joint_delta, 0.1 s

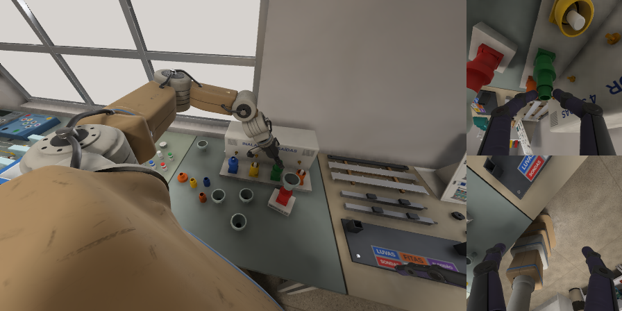R joints 137 17 -137 116 -44 33 -73, 337 -197 236, -10 3 -100, -27 -96 0, 126, tips 0 -73 146, 0 72 147. L joints 86 49 -99 99 -47 -14 13, 507 253 129, 45 -28 -85, 52 85 0, 24, tips 0 22 145, 0 -18 145. Torso joints 560. Base. Head 48 45. Camera 73 61 612, 47 52 -72, 74 -67 0

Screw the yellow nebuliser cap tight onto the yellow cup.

R490505517502483494501481t500512500i500489500 L520509508516477508514502t500500500i500497501 T499
